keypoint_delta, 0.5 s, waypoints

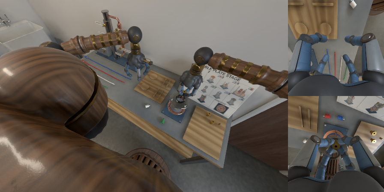R 282 587 442, 0 100 0, 44 0 -90, 23, tips 0 -21 177, 21 -1 177, 1 21 177, -21 0 178. L -50 562 593, 0 100 0, 21 0 -98, 84, tips 0 52 179, 52 0 179, 0 -52 179, -52 0 179. Camera 1610, 0 82 57, 100 0 0

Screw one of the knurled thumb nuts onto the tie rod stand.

R500500499532501487468500515t500508496i490500495m500490495r512500494 L500500500501499495499499504t500500500i500500500m500499500r500500500
